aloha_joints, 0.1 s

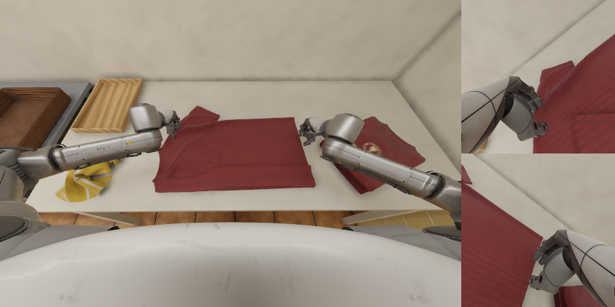R joints 16 64 -46 125 20 -65 66, 533 -321 80, -1 0 -100, 100 0 -1, 32, tips 15 27 134, 25 75 136, 6 75 136, -11 75 131. L joints 33 59 -63 123 19 -71 77, 565 245 87, -1 1 -100, -100 0 1, 32, tips 15 -27 134, 25 -75 135, 6 -75 135, -11 -75 131. Torso joints 793. Base. Head 0 60. Camera 121 0 675, 49 0 -87, 0 -100 0
[0.583, 1.035, -1.094, 2.153, 0.340, -1.237, 1.341, 0.31, 0.015, -0.027, 0.134, 0.025, -0.075, 0.135, 0.006, -0.075, 0.135, -0.011, -0.075, 0.131, 0.276, 1.110, -0.797, 2.190, 0.348, -1.136, 1.147, 0.31, 0.015, 0.027, 0.134, 0.025, 0.075, 0.136, 0.006, 0.075, 0.136, -0.011, 0.075, 0.131, 0.793, 0.000, 0.000, 0.000, 0.001, 1.052]

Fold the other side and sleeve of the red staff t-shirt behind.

[0.658, 0.971, -1.109, 2.045, 0.367, -1.216, 1.320, 0.31, 0.015, -0.027, 0.134, 0.025, -0.075, 0.135, 0.006, -0.075, 0.135, -0.011, -0.075, 0.131, 0.340, 1.074, -0.806, 2.117, 0.381, -1.127, 1.117, 0.31, 0.014, 0.027, 0.134, 0.025, 0.075, 0.135, 0.006, 0.075, 0.135, -0.011, 0.075, 0.131, 0.795, 0.000, 0.000, 0.000, 0.000, 1.052]
